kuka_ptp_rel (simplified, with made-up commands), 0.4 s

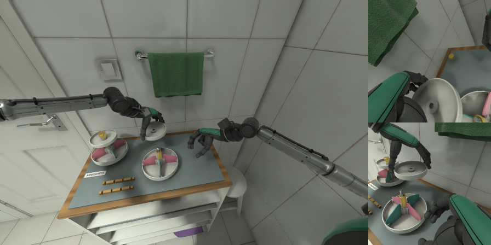R joints 26 60 -30 121 77 -52 32, 435 -121 165, -17 55 -82, 95 31 1, 36, tips 15 21 125, 24 72 125, 7 72 126, -10 40 66, -22 39 60. L joints 107 37 -110 96 84 -41 25, 555 43 197, 3 -2 -100, -77 64 -4, 96, tips 16 16 121, 21 -111 122, 4 -109 124, -13 -104 121, -28 -102 104. Torso joints 313. Base. Camera 114 -16 554, 79 -15 -60, -17 -98 1

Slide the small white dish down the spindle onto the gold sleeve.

R: PTP_REL {A1 0.19, A2 0.13, A3 0.17, A4 0.21, A5 0.15, A6 -0.19, A7 0.19}
R: GRIP(36.1)
L: PTP_REL {A1 2.46, A2 2.44, A3 -2.89, A4 13.30, A5 -13.70, A6 -2.59, A7 20.41}
SET_torso({t1 -2.1})
